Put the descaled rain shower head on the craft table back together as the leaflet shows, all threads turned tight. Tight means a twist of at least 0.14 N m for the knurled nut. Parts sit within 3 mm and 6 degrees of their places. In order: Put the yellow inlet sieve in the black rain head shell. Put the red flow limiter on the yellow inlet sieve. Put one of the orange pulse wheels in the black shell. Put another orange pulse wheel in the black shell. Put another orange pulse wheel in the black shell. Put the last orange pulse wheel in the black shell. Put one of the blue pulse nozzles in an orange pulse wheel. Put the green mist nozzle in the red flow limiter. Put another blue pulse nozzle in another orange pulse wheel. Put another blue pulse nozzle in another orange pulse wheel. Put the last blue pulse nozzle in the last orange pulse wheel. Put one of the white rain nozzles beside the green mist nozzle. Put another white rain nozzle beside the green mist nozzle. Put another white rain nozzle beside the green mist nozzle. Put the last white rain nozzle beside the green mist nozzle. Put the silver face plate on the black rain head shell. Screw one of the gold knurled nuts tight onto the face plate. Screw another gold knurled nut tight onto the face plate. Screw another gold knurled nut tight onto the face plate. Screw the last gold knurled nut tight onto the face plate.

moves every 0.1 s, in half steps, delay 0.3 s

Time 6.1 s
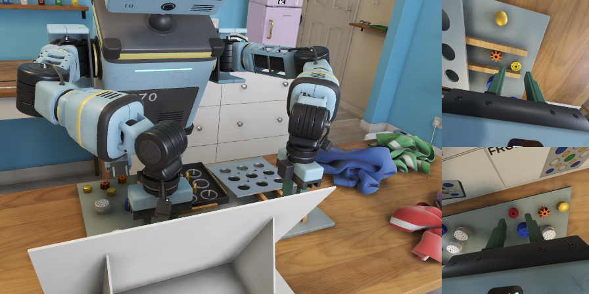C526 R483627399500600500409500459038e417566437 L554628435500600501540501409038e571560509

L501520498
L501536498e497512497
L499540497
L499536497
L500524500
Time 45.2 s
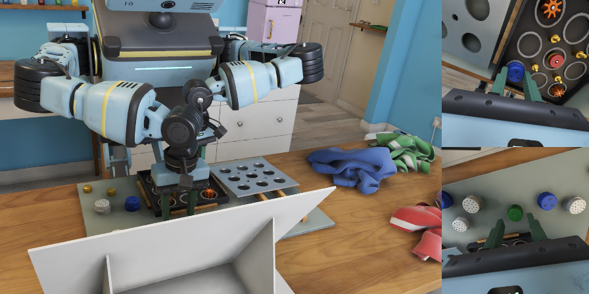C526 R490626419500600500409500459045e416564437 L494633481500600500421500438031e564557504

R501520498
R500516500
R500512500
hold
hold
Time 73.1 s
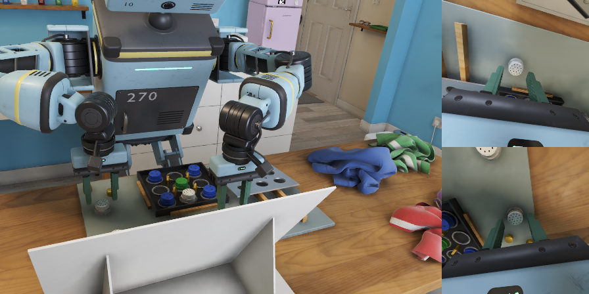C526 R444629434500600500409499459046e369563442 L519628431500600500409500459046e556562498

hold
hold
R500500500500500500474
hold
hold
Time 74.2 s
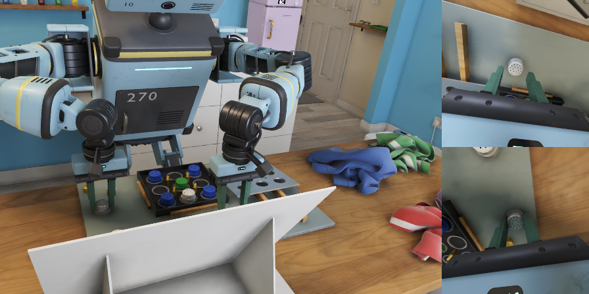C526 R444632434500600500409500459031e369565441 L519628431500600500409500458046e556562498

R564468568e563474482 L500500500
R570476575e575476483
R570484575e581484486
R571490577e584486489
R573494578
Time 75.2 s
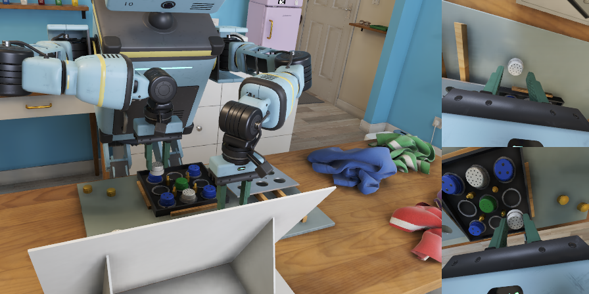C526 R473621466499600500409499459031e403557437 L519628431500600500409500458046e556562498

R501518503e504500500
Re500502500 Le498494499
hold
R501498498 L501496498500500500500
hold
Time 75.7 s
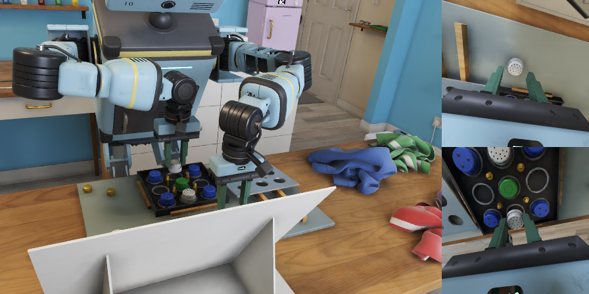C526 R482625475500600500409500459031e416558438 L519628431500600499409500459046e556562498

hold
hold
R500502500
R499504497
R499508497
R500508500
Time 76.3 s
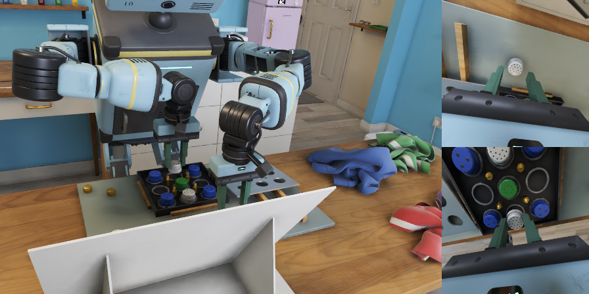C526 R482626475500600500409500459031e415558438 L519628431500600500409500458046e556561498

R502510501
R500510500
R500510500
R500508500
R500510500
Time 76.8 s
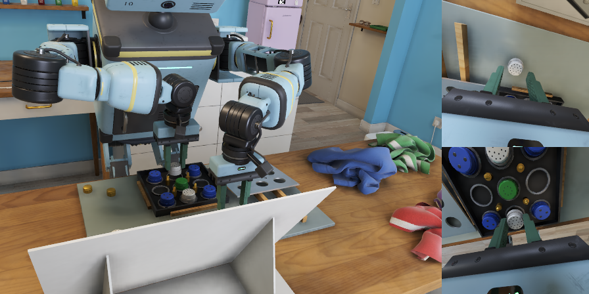C526 R482627475500600500409500459031e416560438 L519628431500600500409500458046e556561498

R500510500
R500510500
R500510500
hold
hold
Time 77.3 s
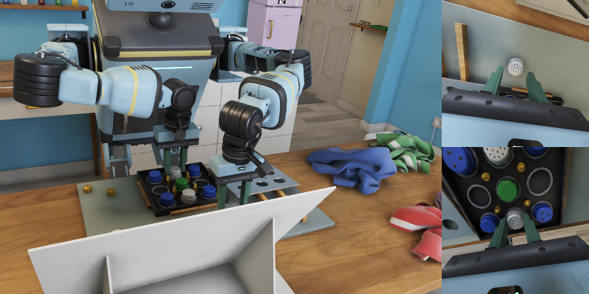C526 R482630475500600500409500459031e416561438 L519628431500600500409500458046e556561498

L500512500
L501522498
L501524498
L500520500
L500516500
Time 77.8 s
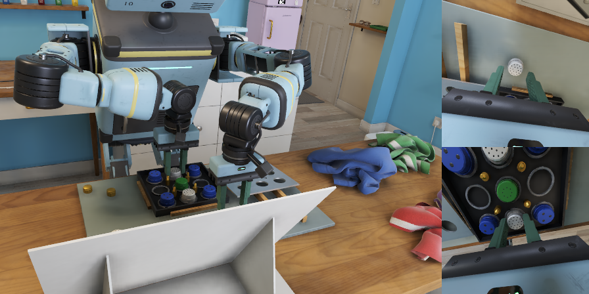C526 R482631475500600500409500459031e416562437 L519628431500600500409500458046e556562498

L500512500
hold
hold
R500502500500500500510 L500500500500500500474
hold
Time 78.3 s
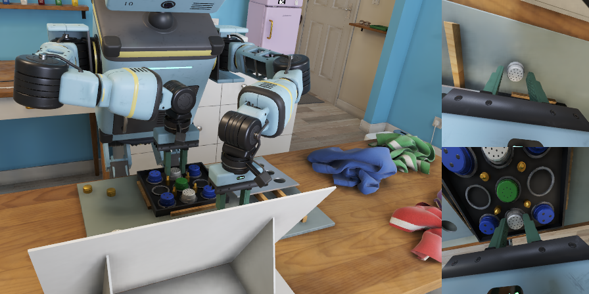C526 R482631475500600500409500459031e416562437 L519634431500600500409500458046e555565498

hold
hold
hold
R500500500
R500496500
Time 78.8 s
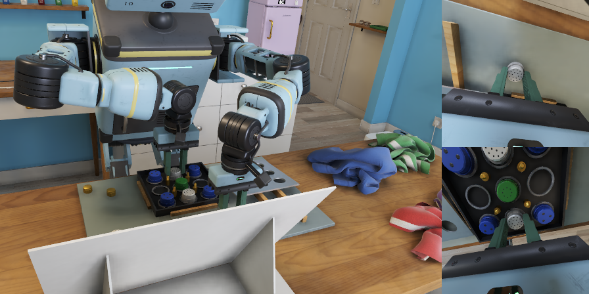C526 R482631475500600500409500459031e416562437 L519634431500600500409500458031e555565498

R500484500
R498470495
R487466466
R475470432
R469478407
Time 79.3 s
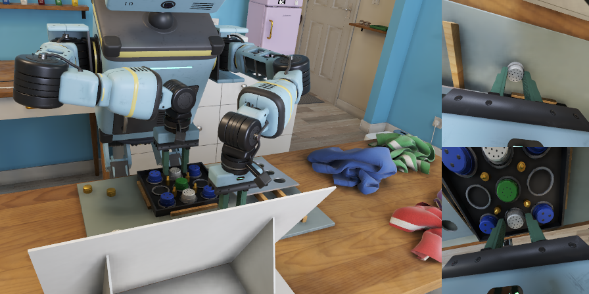C526 R482630475500600500409500459041e416561437 L519634431500600500409500459030e555565498

R468488398500500500503
R470494395e442498498
R474496392e456500500 L500498500
R478496392e467502501 L498488504
R482498392e480506500 L495474511
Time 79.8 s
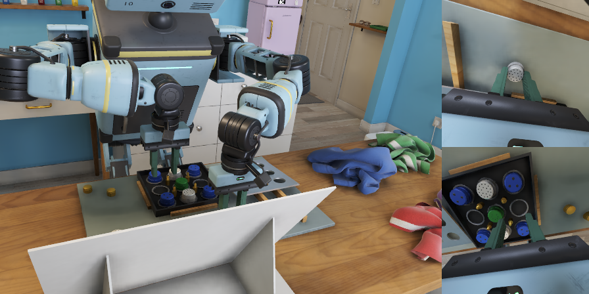C526 R476623459500600500409500459041e402559436 L519634431500600500409500458030e555565498

R490500389e498508499 L483462534
R496502391499500502503e516506498 L470458557
R506500393 L460462574
R513502392 L455476587
R522504396 L455486587
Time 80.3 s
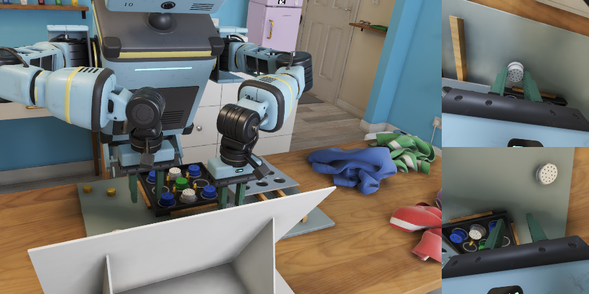C526 R471622427500600501409500459044e395560436 L517630435500600500409500458030e558562499

R529506406 L457492582e515480515
R531506420 L464498572e509482510
R528506436 L470504559
R529506445 L474506548
R527512453 L479512539
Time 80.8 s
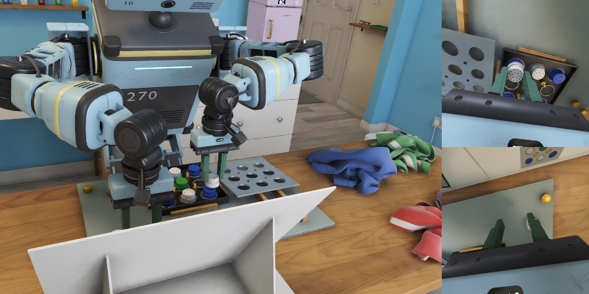C526 R474623401500600501409500459047e408564436 L507623454500600499409500459030e564555505

R523514464 L488520521
R517510477 L497524507
R509506491
R505502498
hold
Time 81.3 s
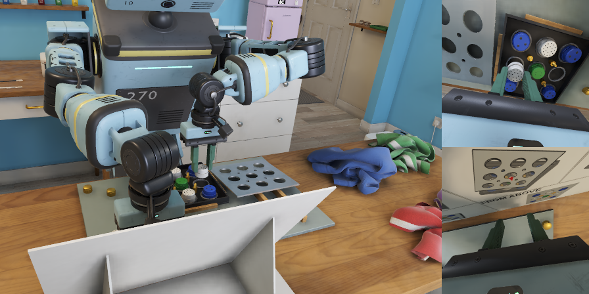C526 R481625384500600501409500459047e431568442 L500625468500600500409500458030e565554505

hold
L500500500
L500502500
L499504502
L499508502
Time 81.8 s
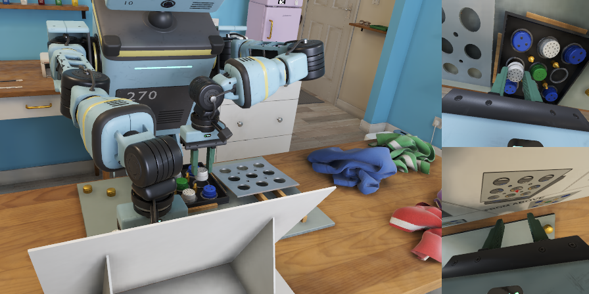C526 R482626382500600500409500459047e436570444 L500627468500600500409500458030e565555505

L500510500
L500510500
L500510500
L500510500
L501510498
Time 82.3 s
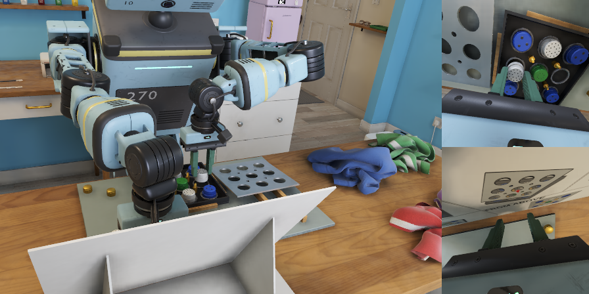C526 R482626382500600500409500459047e436570444 L500629468500600500409500458030e565556505

L501510498
L500510500
L499510502
L499508502
hold
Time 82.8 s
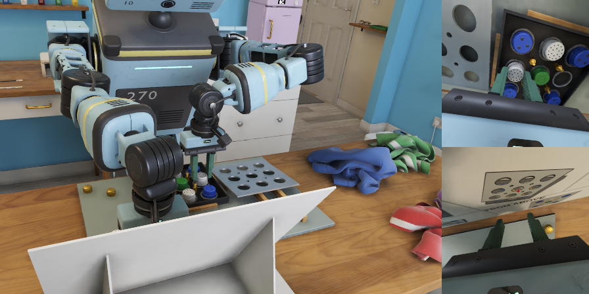C526 R482626382500600500409500459047e436570444 L500631468500600500409500459030e565558505

hold
L500500500500500500510
hold
hold
hold
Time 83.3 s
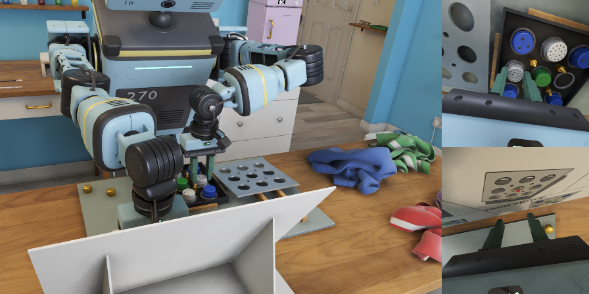C526 R482626383500600500409500459047e436570444 L500633468500600500409500458030e565559505

hold
R496492505 L500490500
R488484512 L502478501500500500511e503482503
R475482522 L513468506498500499500
R468488534 L526464510
R465490539 L536464514498500499520
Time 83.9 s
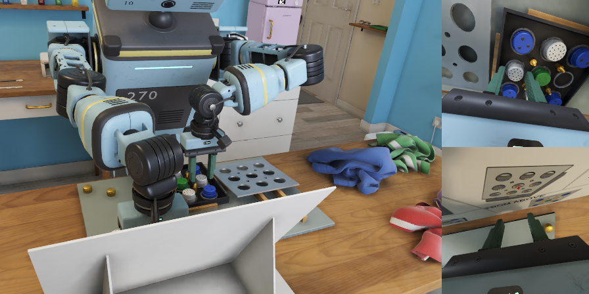C526 R482626383500600500409500458047e434569443 L500632468500600500409500458040e565558505

R456494550 L550470520496500498500
R447498560 L569478526495500498525e548484554
R440504565 L582488532495500496500e556488566
R443512564e412492500 L588496534495500496509e559498574
R455518552 L586510534495498498500e556508577
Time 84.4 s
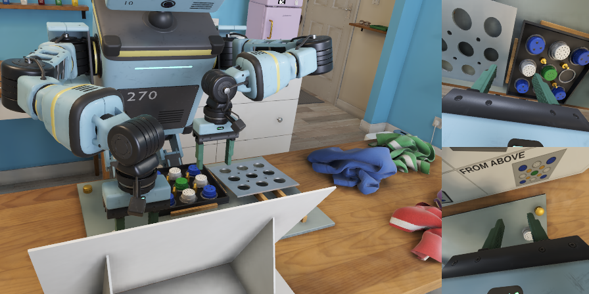C526 R472622394500600499409499459047e410564436 L510623472501600497409500459078e572553512

R473516532 L578520530493498497500
R487516514 L560526522495500496500
R496508505 L533526510497500497500
L512518503
L504508502498500499500
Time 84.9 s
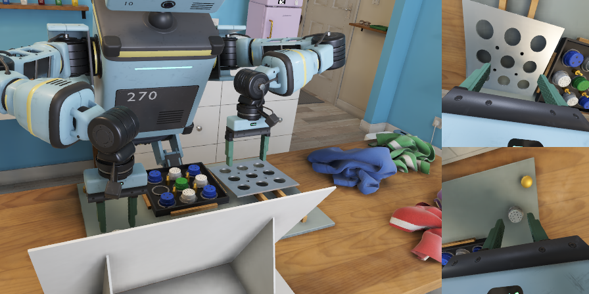C526 R460625407500600499409500459047e390563436 L532625481504600491409500458094e587553532

hold
hold
R501502498
R501512498
R502522501
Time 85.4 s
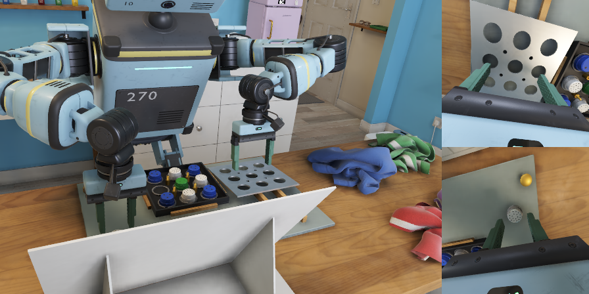C526 R460626408500600500409500459047e389563436 L534628482505599490409500458094e589556536

R502524501
R500522500
R500516500
R500510500
R500506500
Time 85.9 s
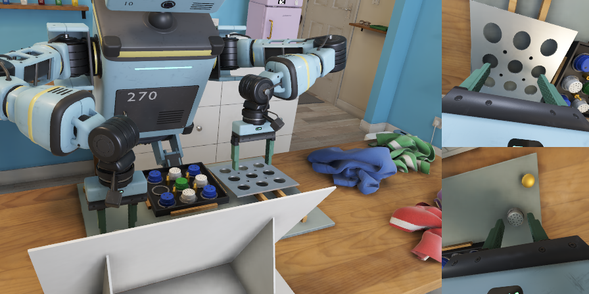C526 R460630407500600500409500459047e390565436 L534628482505599490409500458094e589556535

hold
hold
R500498500500500500473
hold
R500500500
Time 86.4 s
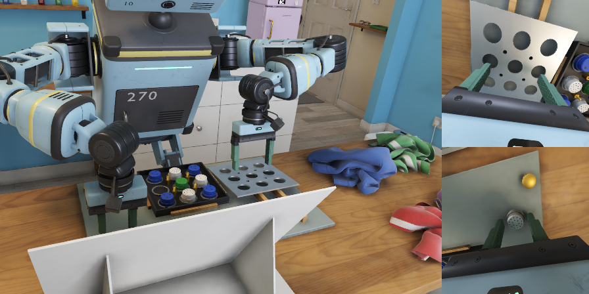C526 R460632407500600500409500459047e390566436 L534628482505599490409500458094e589556535

hold
R500498500
R501486507
R505472518
R516462547
R525462577
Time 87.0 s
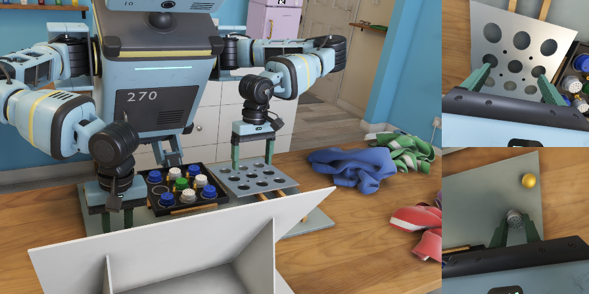C526 R460632407500600500409500459030e390566436 L534628482505599490409500458094e589556535

R530468596
R533480604e511480500
R534490607e522484499
R534496607e531488499
R533502604e536490498
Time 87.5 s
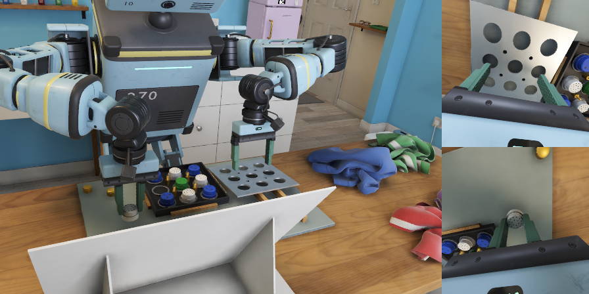C526 R464624420500600499409500459030e389562436 L534628482505599490409500458094e589556535

R531508597501500498500
R521516571
R513518541
R505512518
hold
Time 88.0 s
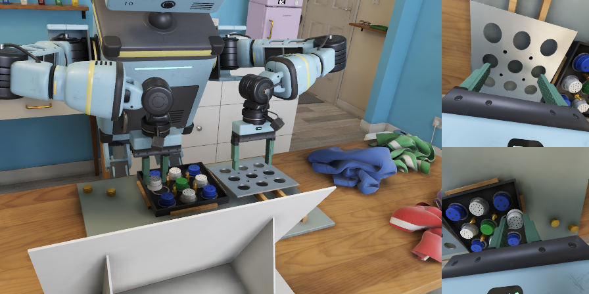C526 R473623451500600499409500459030e399558436 L534628482505599490409500458094e589556535

hold
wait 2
R503502499
R503504499
R500508500
R500510500
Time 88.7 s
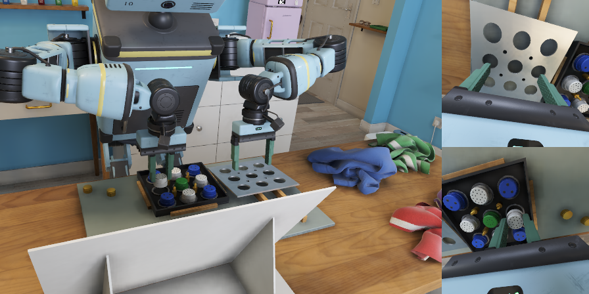C526 R475625457500600500409500459030e401560436 L534628482505599490409500458094e589556535

R500510500
R500510500
R500510500
R500510500
R500510500
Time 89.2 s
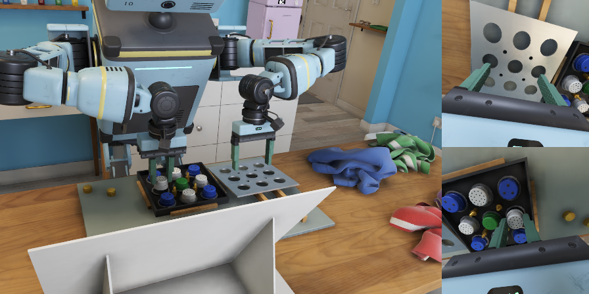C526 R475627457500600500409500459030e402561436 L534628482505599490409500458094e589556535

R500510500
R500510500
R500508500
hold
hold
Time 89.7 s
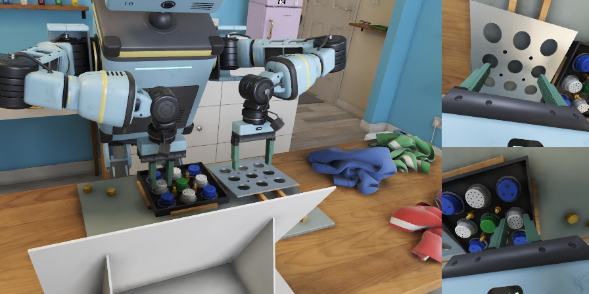C526 R475630457500600500409500459030e402562436 L534628482505599490409500458094e589556535

L501516498
L502530495501500503500
L502532495
L503524497
L503516499
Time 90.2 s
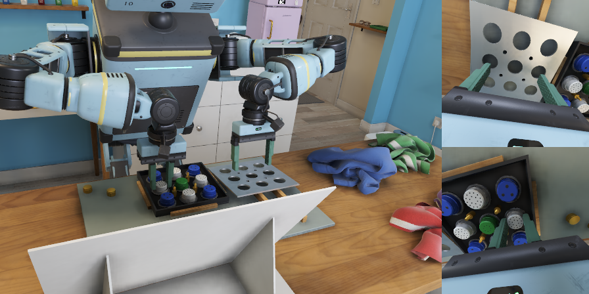C526 R475631457500600500409500459030e402563436 L534629482505599490409500458094e589556535

L501512498
hold
hold
R500502500500500500510 L500500500500500500470
hold
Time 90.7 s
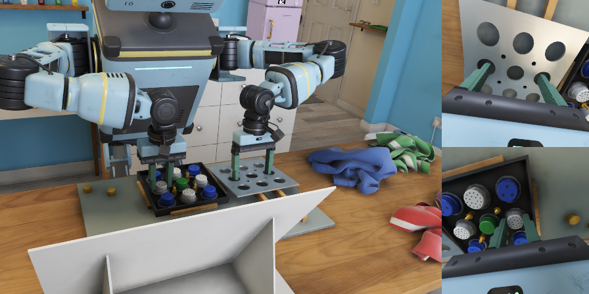C526 R475631457500600500409500459030e402563436 L535635481504599490409499458094e589560534

hold
hold
R500496500 L500498500
R498486499 L500490500
R492472499 L499478502
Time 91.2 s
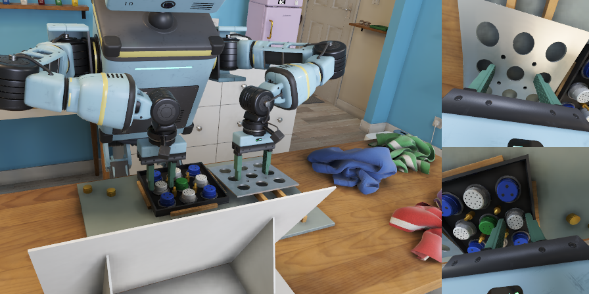C526 R475631457500600500409500459040e402563436 L535635481504599490409499458077e589560534

R462466496 L499466502502500501500e499476506
R430466495500500500497 L497458501505502502500
R407474494 L488462497507500503500
R398486494 L473470492510500502500
R394494492e390498526 L445476480510500502500
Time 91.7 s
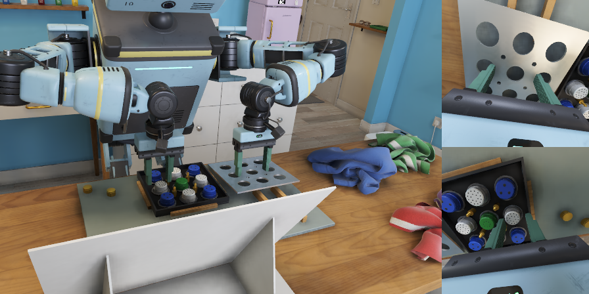C526 R473627456500600500409500459040e398561436 L535632481504599491409499458077e589558535

R394500492 L420478469509500504500
R398508492 L403484463
R407514494 L397492461
R434516497 L396496458e420492419
R461516498e464506521 L398502459e419494427
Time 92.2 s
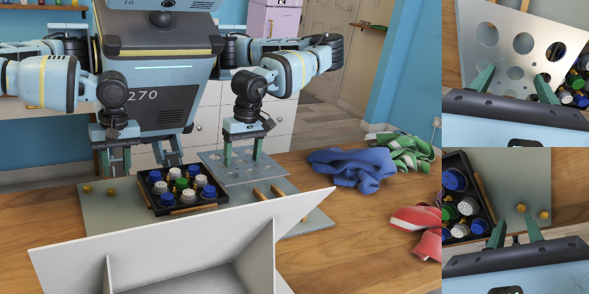C526 R445623454501600499409500459037e369560442 L524623477500600499409500458077e582553525

R486510498 L403512462e416508432
L411518465e424512444
R500502500502500501500 L437522474
L464522486
L487512494
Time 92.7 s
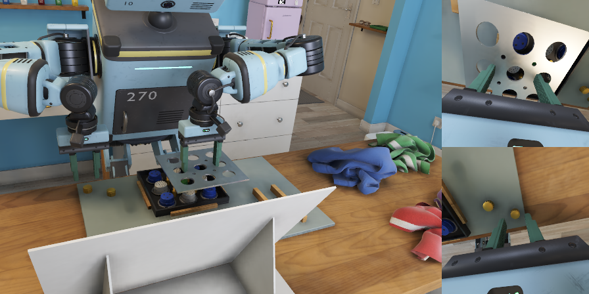C526 R429626453500600499409500459037e353563450 L496624466500600500409500458077e561553503

L498504499500502500500
hold
hold
hold
hold
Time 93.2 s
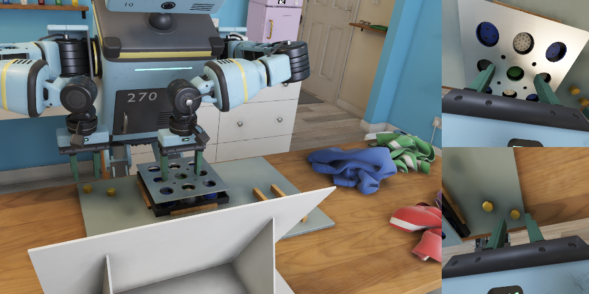C526 R429626453500600500409500459037e353563450 L487628462500600500409500458077e553556497

L503500499501498503500
L503504499
L500506500500500500500
L500506500
L500506500
L500506500
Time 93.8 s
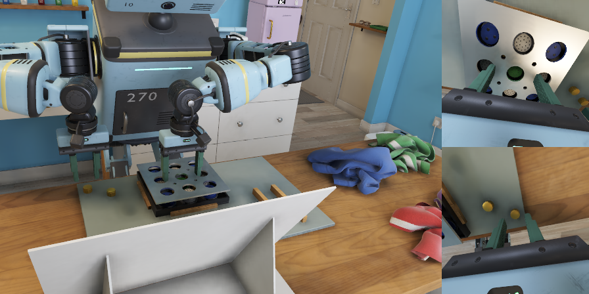C526 R429627453500600500409500459037e353563450 L487629462499600501409499458077e554556498

L500504500
L500502500
hold
hold
R500516500
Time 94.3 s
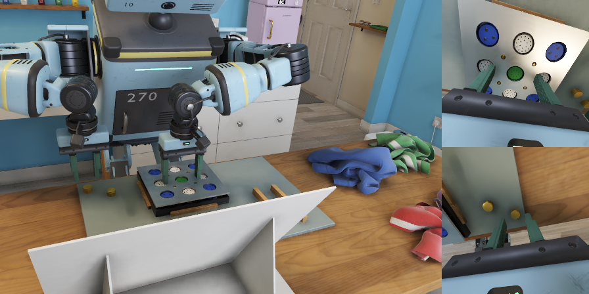C526 R429627453500600500409500459037e353563450 L487631462500600500409500458077e553557497

R499530502
R499532502
R500528500
R500520500
R500512500500500500473 L500502500500500500510
L500502500500500500506
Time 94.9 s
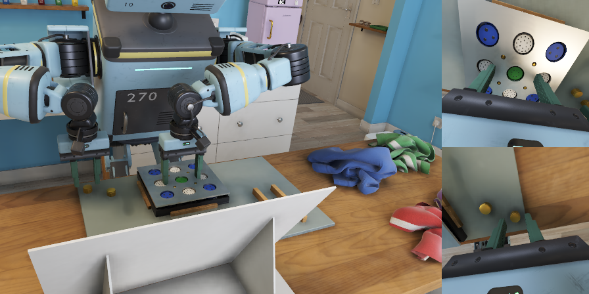C526 R429631453500600500409500459037e353565449 L487631462499600500409500458077e553557497

R500502500
hold
R502498501500498500500 L500500500
R505484502500484500500 L505492498
R514468502500466500500e517478492 L519480497500500500494
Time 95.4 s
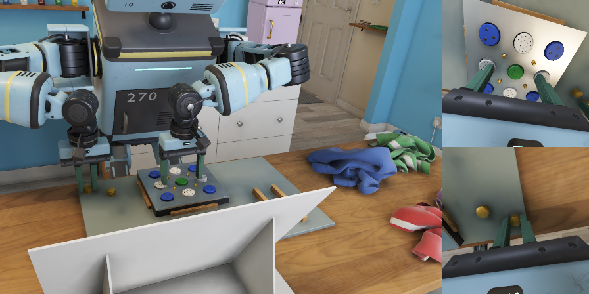C526 R430634453500600500409500459020e354567449 L487631462500600501409500458083e553557497

R543456511500448500500e544466476 L547472497
R575450518500436500500 L577470495500500500490
R597456523500432500500 L595476492
R606470527502432501500 L603482491500500500490e565494551
R610482529503432499500 L605488490e557494549
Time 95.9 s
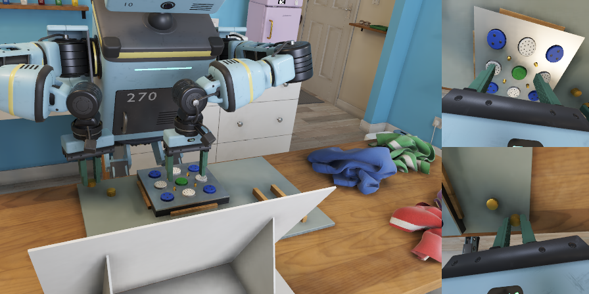C526 R432630454500600500418500443020e358563447 L490628462500600501409500459077e557555500

R610492529501432498500 L604492492500500500491e552498550
R606502527501432498500 L604494492e547502547
R599508524501434498500 L605496490500500500490
R573514519501444498500 L605500490
R541518512498456499500 L604504492
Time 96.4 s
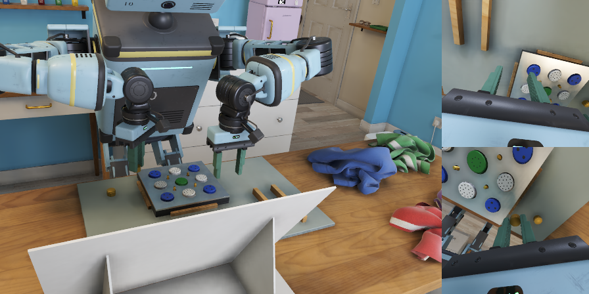C526 R461621462499600500475500403020e390558437 L519623459499600500409500459048e573554513

R518512504499476497500 L603504491
R504504500501492498500 L601508490e521506531
L598514491499500497500
L591520492499500497497
L564522493
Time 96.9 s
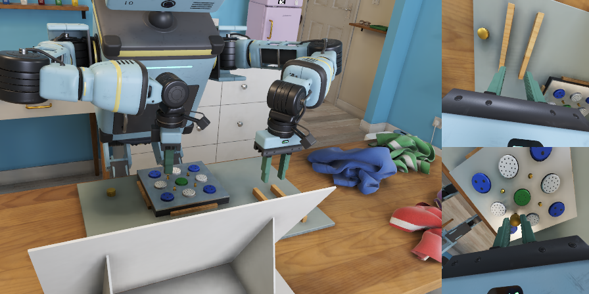C526 R478624466500600500520500402020e408560436 L548623457499600500409499459038e583557524

L535522496
L512512499
hold
L500500500
hold
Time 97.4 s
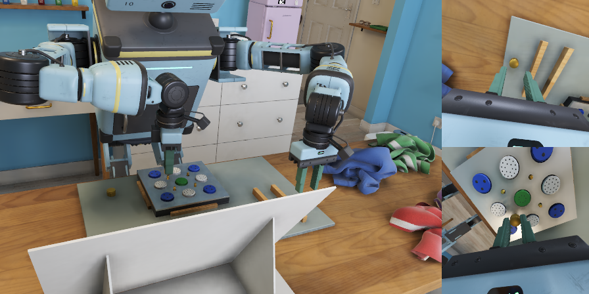C526 R478624466500600500521500402020e408560436 L568628455500600500409500459035e586561529

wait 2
R500502500
R500504500
R500506500
R500508500
R500510500
R500510500
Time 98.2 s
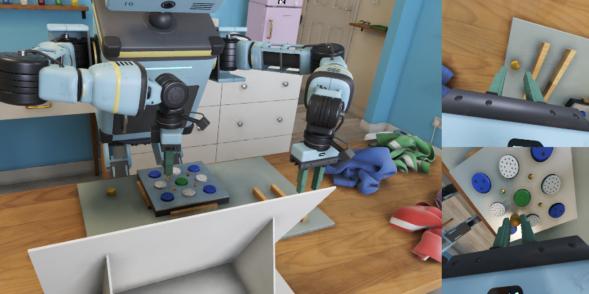C526 R478625466500600500520500402020e408561436 L568628455500600500409500459035e586561529

R500510500e500496500
R500510500e502496501
R500506500e500500500
Re498502499
hold
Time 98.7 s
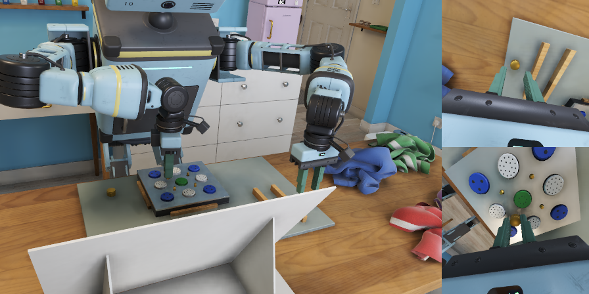C526 R478627466500600500520500402020e408562436 L568628455500600500409500459035e586561529

hold
hold
R500504500500550500500
R500504500497598501500
R500504500497618501500e500494500
